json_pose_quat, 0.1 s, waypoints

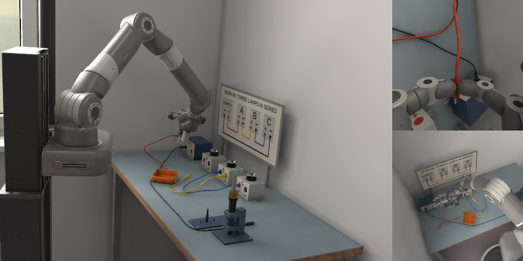R 448 535 944, -21 64 -74, 1 76 65, 1, tips 0 -15 158, 30 99 175, 0 9 161, -30 96 175. Camera 204 -1486 1487, 15 96 -24, 99 -14 7
{"arm": {"position": [0.448, 0.535, 0.944], "rotation": [0.102, 0.033, -0.933, -0.345], "gripper": 0.001, "thumb": [0.000, -0.015, 0.158], "index": [0.030, 0.099, 0.175], "middle": [0.000, 0.009, 0.161], "ring": [-0.030, 0.096, 0.175]}}

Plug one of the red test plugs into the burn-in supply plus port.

{"arm": {"position": [0.446, 0.590, 0.891], "rotation": [0.091, 0.054, -0.928, -0.356], "gripper": 0.000, "thumb": [0.000, 0.004, 0.145], "index": [0.030, 0.098, 0.175], "middle": [0.000, -0.020, 0.139], "ring": [-0.030, 0.095, 0.176]}}
